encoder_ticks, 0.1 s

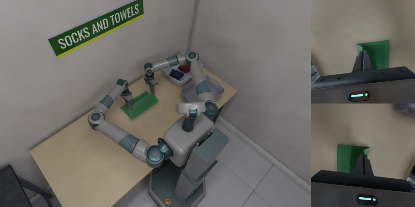R joints 106 35 -111 98 -70 82 -32, 583 -191 111, -18 0 -98, -98 1 18, 3. L joints 93 21 -93 91 -77 92 -21, 587 58 110, -18 0 -98, 98 -1 -18, 5. Torso joints 636. Base. Camera -237 527 1487, 42 -39 -82, -66 -75 1
3251,2441,781,3159,1254,2978,1689,3,3109,2287,994,3080,1167,3095,1809,5,636,0,0,2048

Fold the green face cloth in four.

3179,2354,779,2918,1304,3038,1538,0,3065,2205,984,2818,1190,3146,1628,6,636,0,0,2048
